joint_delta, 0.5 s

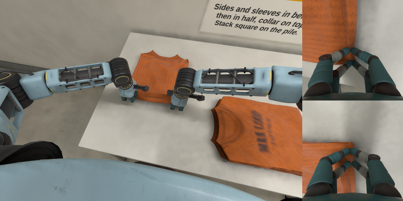R joints 85 21 -113 99 70 -65 -94, 444 -41 824, 17 0 -98, -98 0 -17, 0, tips 18 -13 130, 19 2 130, -19 5 131, -19 -12 130. L joints 53 50 -77 113 54 -79 62, 441 177 827, 18 0 -98, -98 0 -18, 0, tips 19 2 130, 19 -13 131, -19 -7 132, -19 4 132. Torso joints 712. Base. Head 12 60. Camera 119 14 1395, 48 10 -87, 20 -98 0

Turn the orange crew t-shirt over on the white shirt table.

R517510514517517483495500t500511496i500482490m500482490r500519491 L514505514515519478499500t500488494i500519491m500523487r500478487 E500500
